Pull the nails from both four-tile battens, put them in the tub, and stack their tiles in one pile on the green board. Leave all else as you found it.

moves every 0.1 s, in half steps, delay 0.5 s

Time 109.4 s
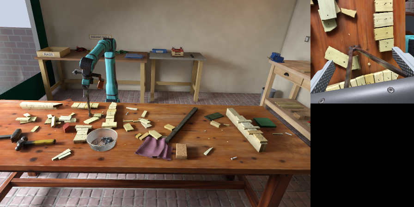C526 R378643585478595522488475596110

R501506480484438488500
R500504488489462493460
R499504496496482497460
R500502500498492500460
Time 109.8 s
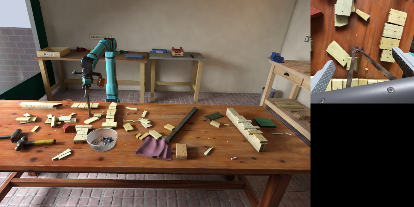C526 R376644582475596508454481587110

R500502502500498500460
R500502502500500500474
R498502502500500500500
R498502502500504500500
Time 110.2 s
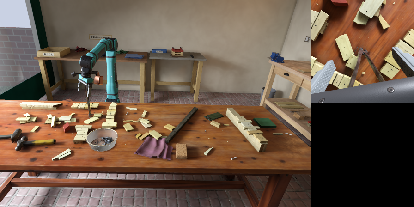C526 R376645579481598491425492565102

R501500506502524500500
R506498511502548500500
R508496511504574497500
R510496511506590497500
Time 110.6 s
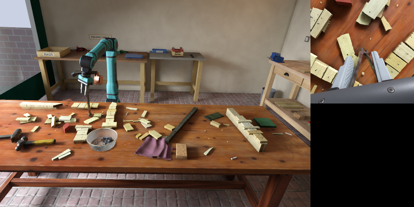C526 R376645578482598489422493563036

R509496507505598495500
R508498501507596495500
R506498497504572497500
R503498496504542499488
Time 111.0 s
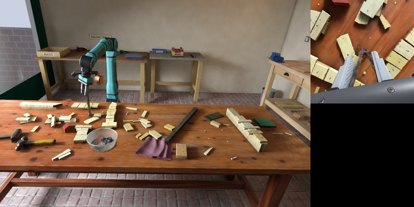C526 R376645579482598492429493570036

R503498496
R502498498500506500500
hold
R500498502500500500476
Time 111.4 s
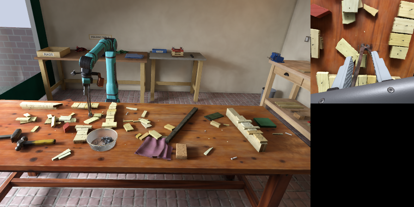C526 R377644580483598503470492595036

R500498502
hold
R500498502500500500500
hold
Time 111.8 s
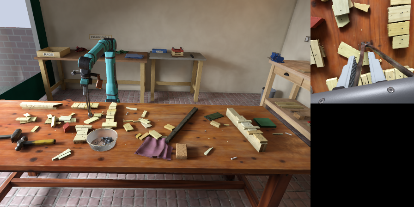C526 R378644579484598508488490599024

hold
R500454500
R501412494
R503390475
